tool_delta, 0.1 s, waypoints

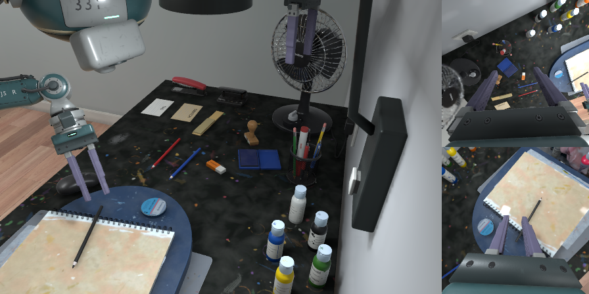R -255 504 575, 34 82 -46, -91 16 -39, 28. L 178 273 785, 1 100 -8, -59 -6 -81, 80. Camera 642, 1 56 83, 100 -1 0

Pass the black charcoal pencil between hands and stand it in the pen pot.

R484516513476521515500
